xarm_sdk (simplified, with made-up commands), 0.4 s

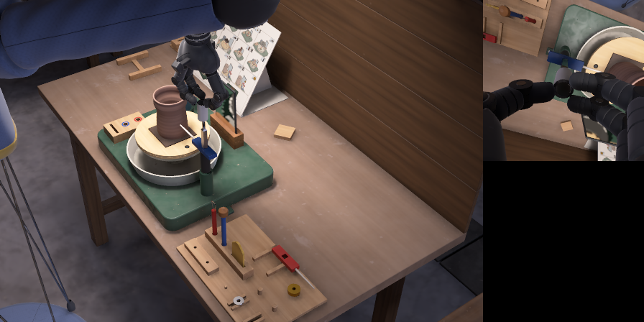R 601 -221 1111, 1 -2 -100, -27 96 -2, 14, tips 0 -21 159, 15 16 160, -15 16 160. Base. Camera -58 -1430 2106, 41 64 -65, 84 -54 0
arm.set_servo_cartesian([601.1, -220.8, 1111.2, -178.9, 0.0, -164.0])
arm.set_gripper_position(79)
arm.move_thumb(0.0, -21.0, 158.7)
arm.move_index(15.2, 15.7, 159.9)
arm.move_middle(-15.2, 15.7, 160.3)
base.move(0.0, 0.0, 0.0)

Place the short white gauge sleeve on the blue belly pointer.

arm.set_servo_cartesian([601.8, -220.9, 1089.1, -178.2, 0.7, -164.0])
arm.set_gripper_position(0)
arm.move_thumb(0.0, -15.3, 155.9)
arm.move_index(15.2, 11.6, 158.1)
arm.move_middle(-15.2, 11.1, 157.8)
